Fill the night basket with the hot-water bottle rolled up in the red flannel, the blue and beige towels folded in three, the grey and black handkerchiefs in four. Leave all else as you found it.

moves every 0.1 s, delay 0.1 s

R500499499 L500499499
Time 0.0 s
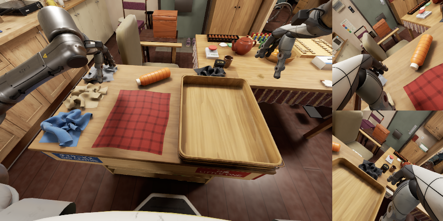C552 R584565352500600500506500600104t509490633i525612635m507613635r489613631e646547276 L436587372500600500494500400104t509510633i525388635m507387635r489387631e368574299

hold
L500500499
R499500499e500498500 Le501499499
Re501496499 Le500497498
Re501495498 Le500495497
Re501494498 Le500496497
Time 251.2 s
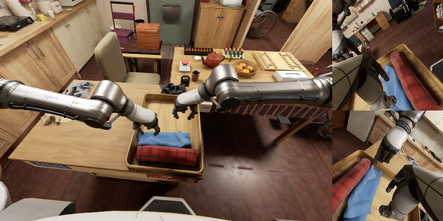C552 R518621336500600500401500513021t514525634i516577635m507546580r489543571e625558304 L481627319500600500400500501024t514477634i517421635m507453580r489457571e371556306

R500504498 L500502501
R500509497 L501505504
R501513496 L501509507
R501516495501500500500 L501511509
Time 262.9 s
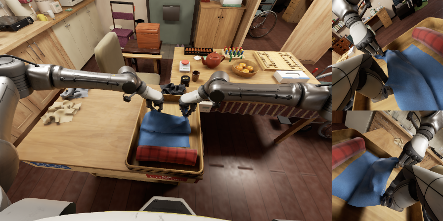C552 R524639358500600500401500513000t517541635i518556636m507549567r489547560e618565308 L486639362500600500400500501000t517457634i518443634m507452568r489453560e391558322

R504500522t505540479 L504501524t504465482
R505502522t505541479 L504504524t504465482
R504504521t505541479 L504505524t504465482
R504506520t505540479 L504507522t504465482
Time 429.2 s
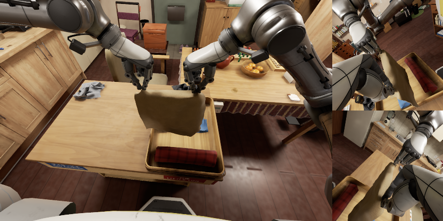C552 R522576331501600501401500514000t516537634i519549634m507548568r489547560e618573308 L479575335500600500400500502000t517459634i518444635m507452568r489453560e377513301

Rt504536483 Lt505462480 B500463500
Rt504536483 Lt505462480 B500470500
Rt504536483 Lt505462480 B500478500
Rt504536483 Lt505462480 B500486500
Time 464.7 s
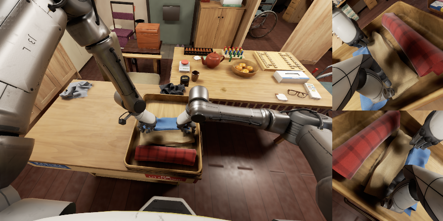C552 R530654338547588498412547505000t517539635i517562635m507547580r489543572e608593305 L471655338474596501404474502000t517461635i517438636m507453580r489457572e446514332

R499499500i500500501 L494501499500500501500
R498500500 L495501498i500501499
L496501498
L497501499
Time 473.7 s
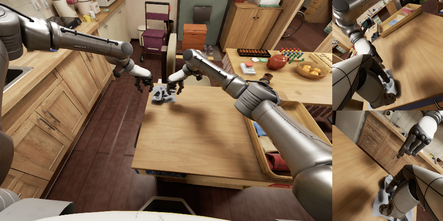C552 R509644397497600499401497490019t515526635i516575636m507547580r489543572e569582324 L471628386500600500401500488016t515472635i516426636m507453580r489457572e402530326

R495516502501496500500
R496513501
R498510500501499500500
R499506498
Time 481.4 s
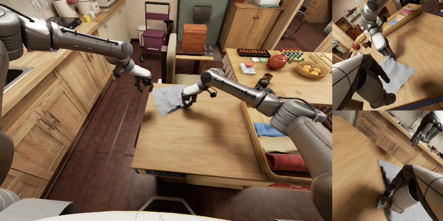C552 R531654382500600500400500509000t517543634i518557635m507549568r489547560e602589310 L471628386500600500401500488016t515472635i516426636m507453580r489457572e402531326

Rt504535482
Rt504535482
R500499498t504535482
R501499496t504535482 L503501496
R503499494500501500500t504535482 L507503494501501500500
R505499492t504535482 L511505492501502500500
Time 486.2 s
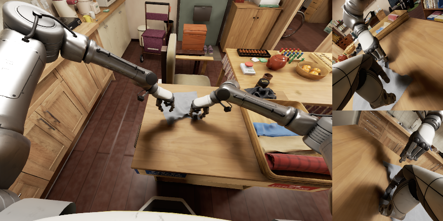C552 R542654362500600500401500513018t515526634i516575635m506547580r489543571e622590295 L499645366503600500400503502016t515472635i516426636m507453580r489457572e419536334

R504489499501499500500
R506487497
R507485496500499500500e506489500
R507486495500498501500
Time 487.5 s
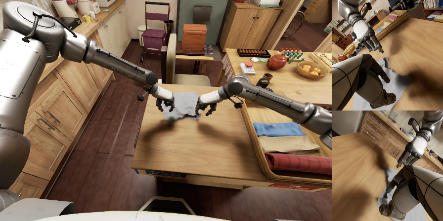C552 R548645360498600501400498509018t515526634i516575635m506547580r489543571e628584292 L499646366503600500400503502016t515472635i516426636m507453580r489457572e419536334

R496499500500499502500 L504499494500499498500
R495499501500499503500 L505499493500499497500
R494500501500500503500 L506500492500499497500
R493500500500500503500 L507500491500499496500
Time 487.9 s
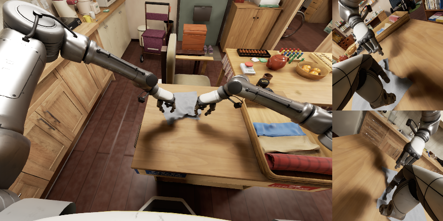C552 R546645361494600501400494508018t515526634i516575635m506547580r489543571e627586292 L501646364506600500400506501016t515472635i516426636m507453580r489457572e419536334

R494500500501499504500 L507500490500498496500
R494501501501499504500 L507501490500498496500
R494502501500499504500 L508501490500499496500
R493502501500499504500 L507502490500499496500
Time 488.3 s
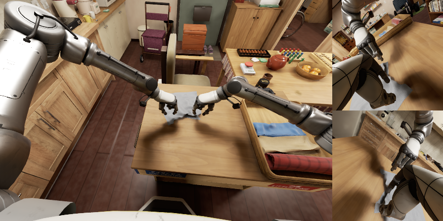C552 R543646361489599501401489507018t515526634i516575635m506547580r489543571e626588292 L504646361512599500401512498016t515472635i516426636m507453580r489457572e419537334

R493503501500499503500 L507503491500498496500
R493504501500500503500 L507504491500498497500
R493505502501500503500 L506505491500499497500
R494506502501499503500 L506506492500499497500
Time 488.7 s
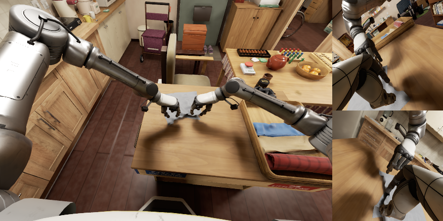C552 R540648362483599501402483506018t515526634i516575635m506547580r489543571e624591293 L508648357516599501401516496016t515472635i516426636m507453580r489457572e421538335

R496508501500499502500 L503508495
R497510501 L501510497
R498511501 L500511498
R499510500 L500510499
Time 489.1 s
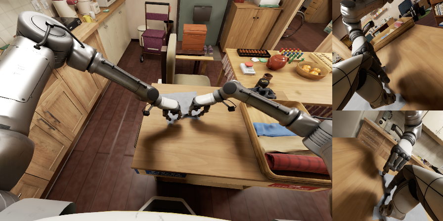C552 R539652363481598501402481505018t515526634i516575635m506547580r489543571e621594293 L510652356518598500402518495016t515472635i516426636m507453580r489457572e421542335

R499508500 L499508499
R499506500 L499506499
R499504499 L499505499
R499503499 L499503499
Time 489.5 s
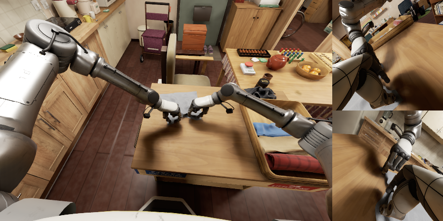C552 R539656364481598501402481505018t515526634i516575635m506547580r489543571e620595293 L510656356518598501402518495016t515472635i516426636m507453580r489457572e421546335

L499502498
Lt500501500
hold
Lt500502500
R500501499
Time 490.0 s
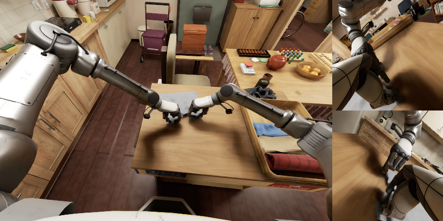C552 R539656364481598501402481505018t515527634i516575635m506547580r489543571e620596293 L509656356518598501402518495016t515472634i516426636m507453580r489457572e422546336

R501501497 L499501498500500499500
R502501495 L497501498t500502500
R502501494 L495502497t500503500
R503501492500501500500 L493501497
R504501490t500497500 L492501496500501499500t499505501
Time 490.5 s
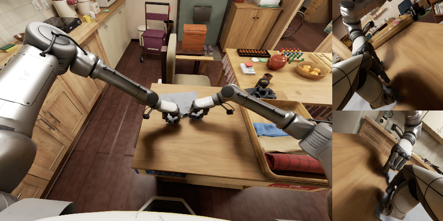C552 R539656362481598501402481505017t515528634i516575635m506547580r489543571e622595291 L508656356519598501402519495014t515470633i516426636m507453580r489457572e419546335

R505501489500501501500 L492501496
R505501488t499496501 L492501495500501500500t499506501
R505501488 L492501495500501500500t499506502
R504501488500501500500t499496501e507497494 L492501494t499507502
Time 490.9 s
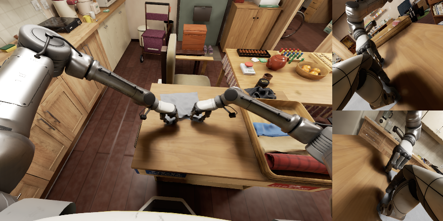C552 R542656358481598502402481506017t515528634i516575635m506547580r489543571e625595288 L505656355519598501402519497015t515471633i516426636m507453580r489457572e416547334

R503501487 L493502494500501500500
R502501487t499495501 L493502493500502500500t499508501
R501502487 L493502493
R500502487499501500500 L494502492499501499500
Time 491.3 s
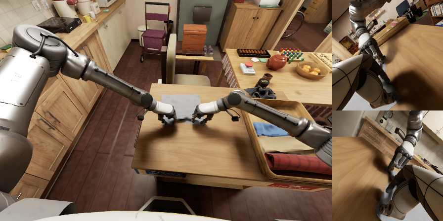C552 R543656354481598502402481507018t515527634i516575635m506547580r489543571e629594285 L503656353519598501402519499015t515471634i516426636m507453580r489457572e413547333

R500502486 L495502492499501499500t499508501
R500502487 L495502491500502500500t499508501
R500502488 L495503491
R500502489500501501500 L496503492
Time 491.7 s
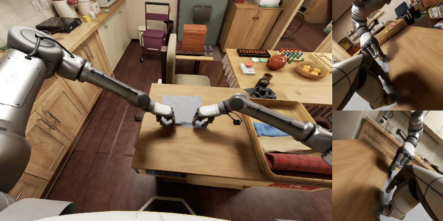C552 R543656349481598502402481508019t515526634i516575635m506547580r489543571e631594281 L501656350519598501402519501017t515473634i516426636m507453580r489457572e411547333

R499502491 L497503493499501500500
R499502492 L498503494
R499502494 L498503495
L498503495
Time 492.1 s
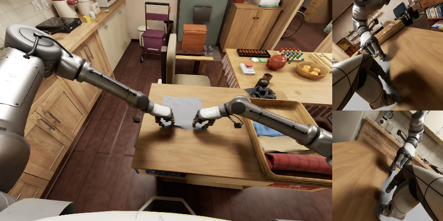C552 R543656346481598502402481509019t515526634i516575635m506547580r489543571e632594279 L500656349519598500402519501017t515473634i516426636m507453580r489457572e411546333

hold
hold
hold
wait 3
R500497499499500499500 L499497498500500500500t499507501i500499499
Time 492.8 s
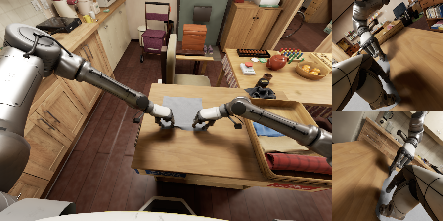C552 R543656346481598502402480509019t515526634i516575635m506547580r489543571e632594279 L500656348519598500402519501017t515473634i516426636m507453580r489457572e411546333

R501491501499500498500 L500490499500501501500t499508501i500498499
R501484507499500497500t500500499 L502484500500501503500t500503501i500498500
R501480513499500496500t500502499 L503482499500501504500t501496499
R501481521499500496500 L507485498500501504500t501494499
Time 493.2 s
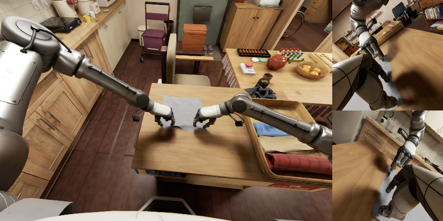C552 R544651348484599501402484509020t514525634i516575635m506547580r489543571e632590283 L501652348516599500401516503025t513480635i516424635m507453580r489457572e415538333

R499483528500500496500t500502500 L511488499500500503500
R498486532500500497500 L513491499500500503500
R497489534500500497500 L514493499500500503500
R497491534500499497500 L515494498500501503500
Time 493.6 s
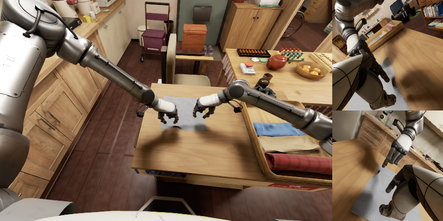C552 R544645360489599500401489509018t515527634i516575635m506547580r489543571e625587293 L505647348511599499401511503020t514475634i516424636m507453580r489457572e425530334

R497492533 L515495497500501502500
R495494534501500498500 L514497497501501502500
R494496534501500497500 L513498498
R491499533500499497500e468493528 L513499498500500502500
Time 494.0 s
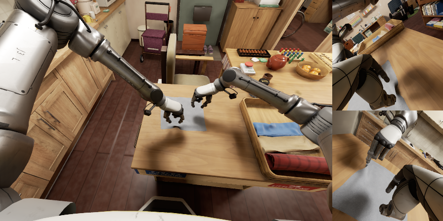C552 R542643376492600500401492508018t515527634i516575635m506547580r489543571e615585304 L512646347508600500400508504020t514475634i516424636m507453580r489457572e435526335

R487501532 L512500498500501502500
R483503531501500498500 L511501498500501502500
R480505528501500497500 L509501498
R479506525 L509501497501500501500
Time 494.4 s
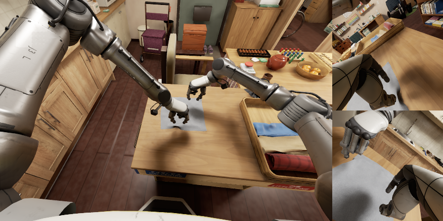C552 R537644390495600499400495507018t515527634i516575635m506547580r489543571e599583315 L517646347505600499400505505020t514475634i516424636m507453580r489457572e443525335

R479507522 L507502498501500501500
R482507518501499499500 L506502498500501501500
R484506515 L505502498
R487505510501500499500 L503502498
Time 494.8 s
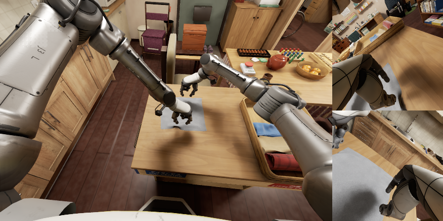C552 R529647399496600498400496506018t515527634i516575635m506547580r489543571e582582321 L520647347503600499400503506020t514475634i516424636m507453580r489457572e447526335

R491503506 L502501498
hold
R499499499
hold
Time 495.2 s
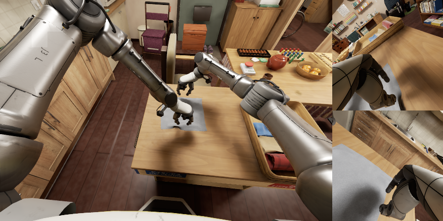C552 R526649402497600499400497506018t515527634i516575635m506547580r489543571e578582323 L521648346503600499400503506020t514475634i516424636m507453580r489457572e448526335

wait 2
R499498498
hold
R499497497
hold
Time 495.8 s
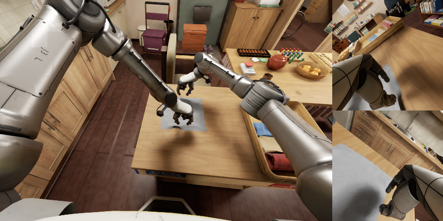C552 R526649402497600499400497506018t515527634i516575635m506547580r489543571e578582323 L521648346503600499400503506020t514475634i516424636m507453580r489457572e448526335

hold
hold
R499500498 L501501500
R499502498 L502503501
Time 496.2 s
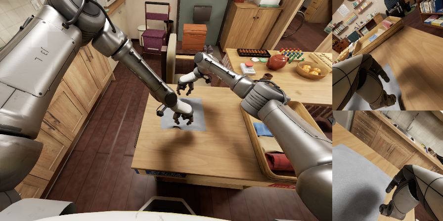C552 R525649402497600499400497506018t515527634i516575635m506547580r489543571e578582323 L521648347503600499400503506020t514475634i516424636m507453580r489457572e448526335

R499503498501500499500 L503504501
R499504498 L503505501501500501500
R499506498 L504508501
R499508498 L504509501
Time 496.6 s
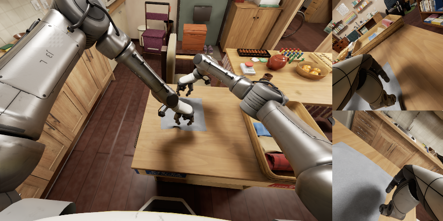C552 R525651402498600500400498506018t515527634i516575635m506547580r489543571e577583322 L523651348502600500400502506020t514475634i516424636m507453580r489457572e451529335

R499509498 L502510501
R499508498 L501510500
R499507498 L500508499
R500506497 L500506498
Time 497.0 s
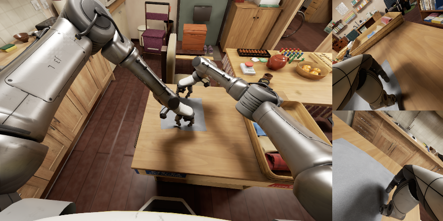C552 R525656402498600500400498506018t515527634i516575635m506547580r489543571e574584322 L523656348502600500400502506020t514475634i516424636m507453580r489457572e452533336

R500504497 L500505498
R499502497 L500503499
L499501499
hold
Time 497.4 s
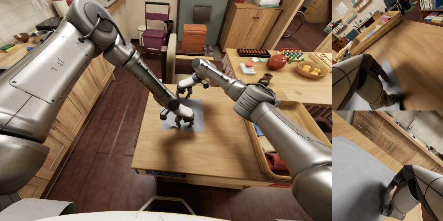C552 R525657402498600500400498506018t515527634i516575635m506547580r489543571e572585323 L524657349502600500400502506019t514474634i516424636m507453580r489457572e452534336

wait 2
Rt500501500i500499500 Lt500499500i500502500
R500501498t501504500i500496500 L500501499t501496500i500505500
Li500506500
Rt501504500i500495500 Lt501495500i500506500
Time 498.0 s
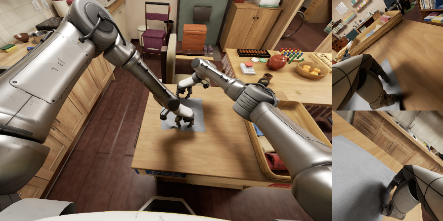C552 R525657403498600500400498506015t515528634i516573635m506547580r489543571e572584323 L524657349502600500400502506015t515472634i517428636m507453580r489457572e452534336

Rt501504500i500495500 Lt501496500i500506500
R499502497i500495500 L500502499t501495500i501506500
Rt501504500i500495500 Lt501495500i501506500
Rt501504500i501495500 L500501499t501495500i501506500
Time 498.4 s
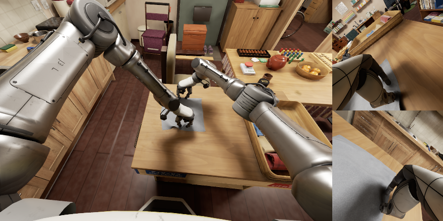C552 R525657403498600500400498506010t515530634i517567636m506547580r489543571e572584323 L524657349502600500400502506009t515469634i517436636m507453580r489457572e453534336

Rt501505500i501495500 Lt501494500i500506500
Rt501505500i500495500 Lt501494500i500506500
Rt501506500i500495500 L499502499t501494500i501507499
Rt501506500i500494500 Lt501494499i501507498
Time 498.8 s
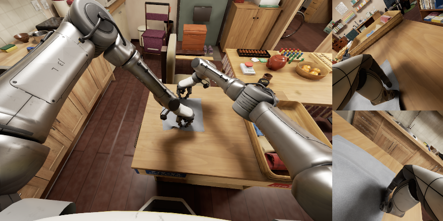C552 R525657403499600500400499506005t516533635i517561636m506547580r489543571e572584323 L524657349502600500400502506000t516464635i518443636m507453580r489457572e452534336

Rt501507500i501494500 Lt501493499i501506498
Rt501504499i501493498 L500501499t501494500
Rt501505499 Lt500499500
R499502497t502519494i502485494m500500498r500501499
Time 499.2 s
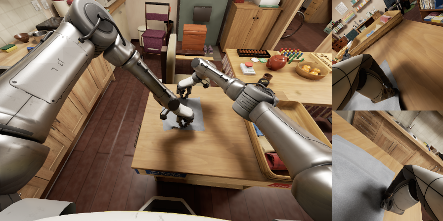C552 R525657403499600500400499506000t516536635i519551634m506547580r489543571e572584323 L523657349502600500400502506000t516462635i518445635m507453580r489457572e452534336

Rt504532488i505476488m501500496r500500497 L500502499
Rt505541481i507469480r500500497
R499502497t505540480m500500497r500500497 Lt501491497i501505498r500500499
Rt506541480i507470480m500500497r500500497 Lt503476492i504518492m500500497r500500497
